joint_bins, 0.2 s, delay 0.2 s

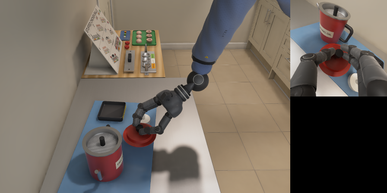R joints 131 6 132 131 71 -36 -156, 713 -495 110, 83 5 -55, 22 -95 24, 17, tips 0 -21 176, 15 14 176, -15 22 179. Torso joints 598. Camera 891 100 730, -25 -75 -61, -95 31 0

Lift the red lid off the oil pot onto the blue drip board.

124 130 130 127 129 124 126 3 128 128 128 128 128 128 128 128 128 128
